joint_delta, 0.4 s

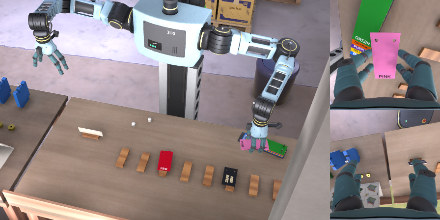R joints 153 85 -135 109 -79 105 114, 388 -413 265, 0 0 -100, 0 100 0, 112, tips 19 -66 131, 19 66 131, -19 66 131, -19 -66 131. L joints 104 112 -115 118 -100 82 30, 300 487 70, 0 -1 -100, 92 39 0, 51, tips 19 34 131, 19 -34 131, -19 -34 131, -19 34 131. Torso joints 701. Base. Camera 1420 551 1352, -64 -27 -72, -39 92 0

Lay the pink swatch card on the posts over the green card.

R499500499500499498500500 L485601522495485505189485t500498500i500503500m500502500r500498500 T501 B500500500
